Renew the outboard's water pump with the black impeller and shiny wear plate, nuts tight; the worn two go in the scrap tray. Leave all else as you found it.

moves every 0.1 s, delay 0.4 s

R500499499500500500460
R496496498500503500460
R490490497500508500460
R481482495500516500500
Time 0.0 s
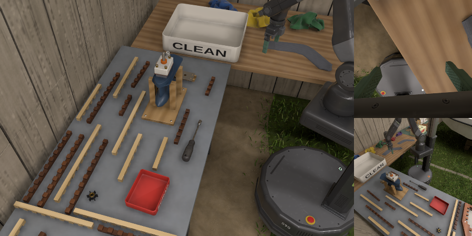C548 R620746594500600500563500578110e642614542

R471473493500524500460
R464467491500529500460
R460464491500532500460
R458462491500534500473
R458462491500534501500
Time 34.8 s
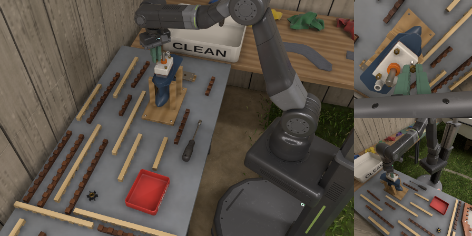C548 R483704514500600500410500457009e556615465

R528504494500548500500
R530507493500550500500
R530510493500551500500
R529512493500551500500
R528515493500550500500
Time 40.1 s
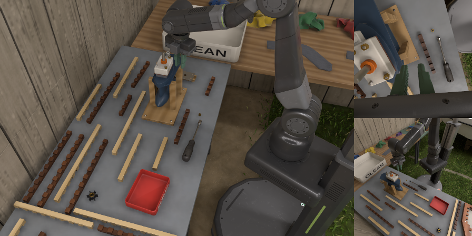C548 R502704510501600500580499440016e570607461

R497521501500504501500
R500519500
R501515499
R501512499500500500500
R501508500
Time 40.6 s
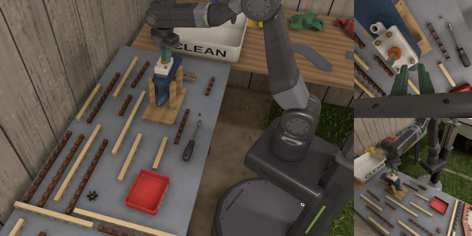C548 R492705512501600500571500429016e563611463

R501506500500500500484
hold
hold
hold
hold
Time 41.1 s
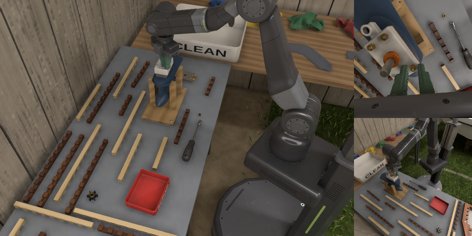C548 R492712512500600500570500429016e560612464

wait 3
R501499500500475500500
R501499500500450500500
R501499500500443500500
R501499500500442500500
R501499500500442500500
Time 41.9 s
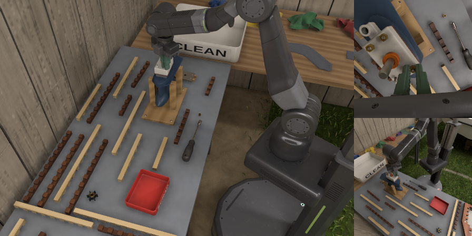C548 R492713512500600500574500433009e560612464

R500499500500442500500
R500499500500442500500
R500499500500442501500
R500499500500442501500
R500499500500442500500
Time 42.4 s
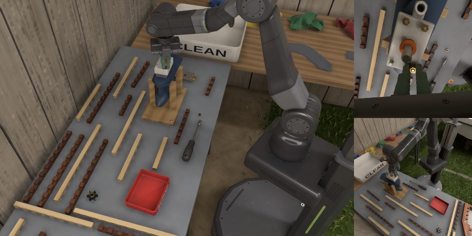C548 R493713512500600500594500535009e560612464

R500499500500442500500
R500499499500441501500
R500499499500441501500
R500499499500442500500
R500499499500442500500
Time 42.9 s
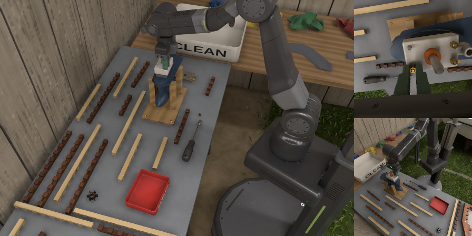C548 R493713512500600500510500600009e560612464

R500499498500442500500
R500499498500442500500
R500499498499442500500
R500499498499442500500
R501499498499442500500
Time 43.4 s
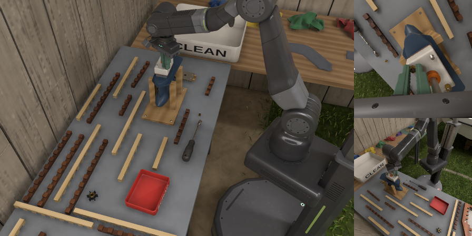C548 R493713512500600500415500552009e560612464

R501499498499441500500
R501499498500446500510
R501499498500467500507
R501499498499488500500
hold
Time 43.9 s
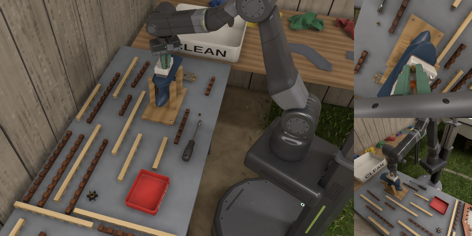C548 R492713512501600500410501456009e560612464

hold
hold
R501500500500505500500
R501500500500525500500
R501499500500546500500
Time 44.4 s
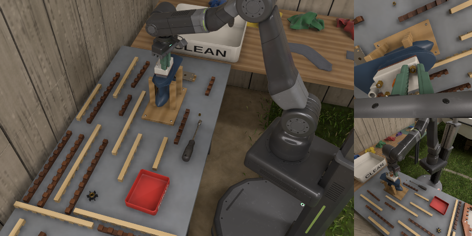C548 R492713512500600500445500417016e560612464

R501499500500555500500
R501499500500556500500
R501499500500557500500
R501499499500557500500
R501499499501557500500
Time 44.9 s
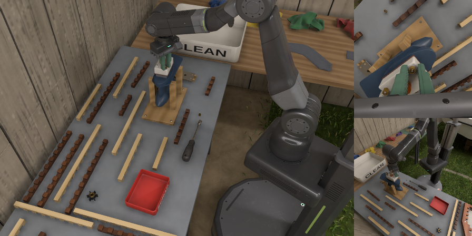C548 R492713512500600500412500452016e560612464

R501499500501557500500
R501500500500557500500
R501500500500557500500
R501499500500557500500
R501499499500556500500
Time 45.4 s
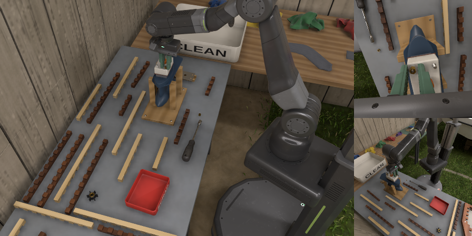C548 R492713512500600500411500546016e560612464

R501499499500556500500
R501500500500557500500
R501500500500557500500
R501499500500557500500
R501499500500557501500
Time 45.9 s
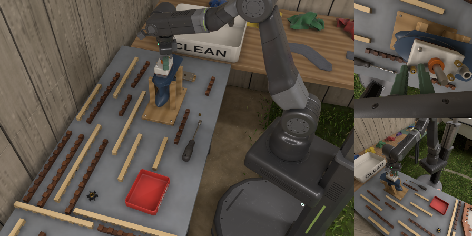C548 R492713512500600500499500600016e560612464

R502499500500557501500
R502499499500557500500
R501499499500557500500
R501500500500557500500
R501499500500556500500
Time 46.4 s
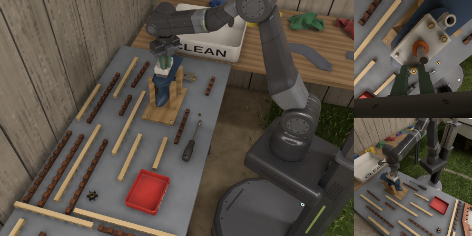C548 R492713512500600500589500547016e560612464

R501499500500556500500
R501499499500553500484
R501500499500533500500
R501499500500511500500
R501499500
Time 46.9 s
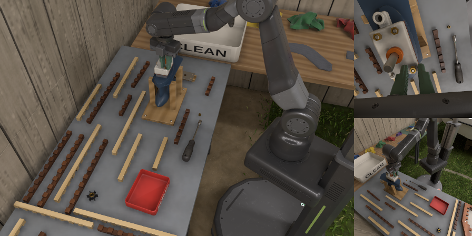C548 R492713512500600500576500435016e560612464

hold
hold
R501499499500476500500
R501499499500452500500
R501499500500444500500
R501499500500443500500
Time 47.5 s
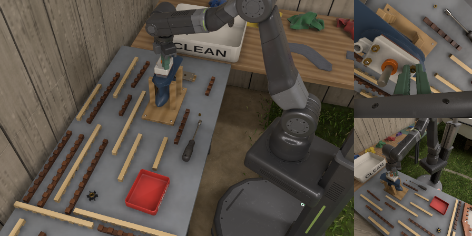C548 R492713512500600500544500410009e560612464

R501499500500443500500
R501499500500443500500
R501499500500443500500
R500499500500443500500
R500499500500443500500
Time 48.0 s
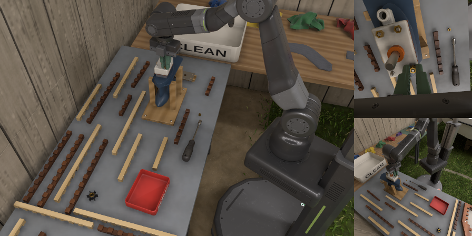C548 R492713512500600500598500479009e560612464

R500499500500444500500
R500499500500444500500
R500499500499443500500
R500499499499443500500
R500499499500443501500
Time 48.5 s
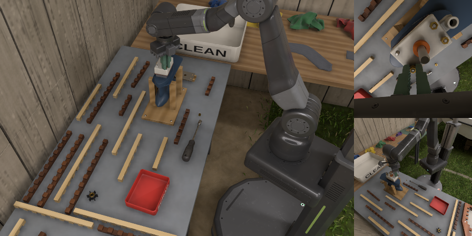C548 R493713512500600500571499570009e560612464

R500499499500443501500
R500499499500443501500
R500499499500443501500
R500499499500443500500
R500499498500443500500
